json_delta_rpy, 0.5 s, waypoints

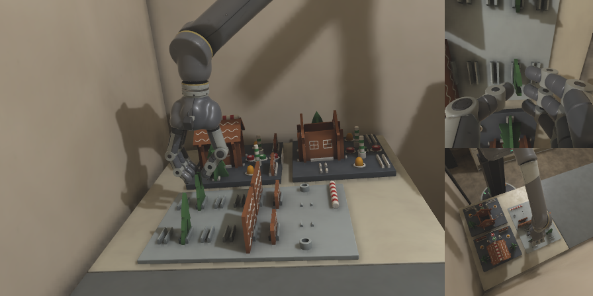R 797 -82 100, 13 -2 -99, 98 -13 13, 14, tips 0 -20 176, 30 17 178, 0 17 178, -30 17 178. Base. Camera 650 856 446, 9 -95 -30, -99 -5 -13

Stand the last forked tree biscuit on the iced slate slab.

{"arm": {"position": {"x": 0.4, "y": 0.2, "z": -11.6}, "rotation": {"roll": 0.0, "pitch": -0.1, "yaw": 0.0}, "thumb": {"thumb_x": 0.0, "thumb_y": -0.1, "thumb_z": -0.1}, "index": {"index_x": 0.0, "index_y": 0.1, "index_z": 0.0}, "middle": {"middle_x": 0.0, "middle_y": -0.2, "middle_z": -0.8}, "ring": {"ring_x": 0.0, "ring_y": -0.1, "ring_z": 0.0}}}
